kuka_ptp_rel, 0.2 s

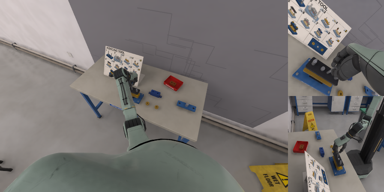R joints -46 33 76 -26 -80 40, 613 449 980, 2 -2 -100, 100 7 2, 6, tips 19 43 148, 31 66 149, 8 70 150, -13 51 68. Torso joints 742. Base. Camera 94 36 1713, 51 29 -81, 49 -87 0

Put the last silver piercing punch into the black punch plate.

PTP_REL {A1 -0.01, A2 -0.06, A3 -0.26, A4 -0.03, A5 0.29, A6 0.15}
GRIP(0.0)
